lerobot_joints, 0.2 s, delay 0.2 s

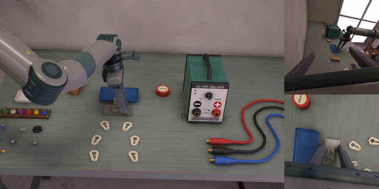R joints 19 59 -31 95 -131 81 -110, 536 -555 25, 13 -15 -98, -76 -66 0, 46. L joints 18 0 -14 132 -127 90 -2, 508 -62 313, 32 -87 -37, -82 -45 34, 128. Torso joints 801. Camera -372 -1409 964, 62 53 -58, 66 -75 3
{"right_j1.pos": 19.4, "right_j2.pos": 59.2, "right_j3.pos": -30.5, "right_j4.pos": 94.9, "right_j5.pos": -130.5, "right_j6.pos": 80.8, "right_j7.pos": -110.1, "right_grip.pos": 36, "left_j1.pos": 17.6, "left_j2.pos": -0.4, "left_j3.pos": -13.8, "left_j4.pos": 131.9, "left_j5.pos": -127.0, "left_j6.pos": 90.1, "left_j7.pos": -1.8, "left_grip.pos": 100, "t1.pos": 800.9}

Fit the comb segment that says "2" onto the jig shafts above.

{"right_j1.pos": 20.2, "right_j2.pos": 62.0, "right_j3.pos": -28.2, "right_j4.pos": 100.4, "right_j5.pos": -128.1, "right_j6.pos": 85.5, "right_j7.pos": -108.3, "right_grip.pos": 65, "left_j1.pos": 17.6, "left_j2.pos": -0.4, "left_j3.pos": -13.8, "left_j4.pos": 131.9, "left_j5.pos": -127.0, "left_j6.pos": 90.1, "left_j7.pos": -1.8, "left_grip.pos": 100, "t1.pos": 801.0}
